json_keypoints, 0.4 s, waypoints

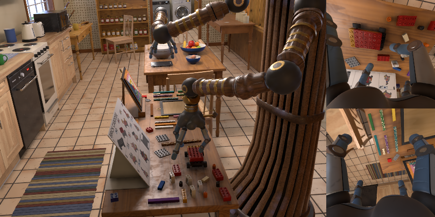R 259 -852 1074, 0 0 -100, 98 18 0, 195, tips 0 -110 179, 109 0 179, 0 109 179, -109 0 179. L 558 105 876, 2 1 -100, -53 85 0, 77, tips 0 48 179, 143 0 160, 0 -48 179, -146 0 158. Base. Camera 1150 1199 1598, -36 -85 -39, -91 41 -4
{"right": {"points": [259.3, -851.8, 1194.2, 153.1, -871.0, 1074.4, 365.2, -833.1, 1074.1], "thumb": [0.0, -109.6, 178.9], "index": [109.4, 0.0, 179.0], "middle": [0.0, 109.5, 179.0], "ring": [-109.4, 0.0, 179.0]}, "left": {"points": [555.6, 102.9, 996.2, 532.6, 145.7, 876.3, 583.7, 63.6, 876.2], "thumb": [0.0, 48.5, 178.8], "index": [143.1, 0.0, 160.1], "middle": [-0.2, -47.8, 178.9], "ring": [-145.6, 0.0, 157.9]}, "base": [0.0, 0.0, 0.000]}

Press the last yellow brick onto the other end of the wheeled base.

{"right": {"points": [259.3, -851.9, 1194.1, 153.1, -871.1, 1074.3, 365.2, -833.2, 1074.0], "middle": [0.0, 109.4, 179.0]}, "left": {"points": [616.9, 177.5, 995.7, 605.4, 225.0, 875.9, 618.1, 129.1, 875.7], "index": [147.2, 0.0, 156.1], "middle": [-0.2, -47.9, 178.9], "ring": [-145.6, 0.0, 158.3]}, "base": [-0.1, -0.1, 0.000]}
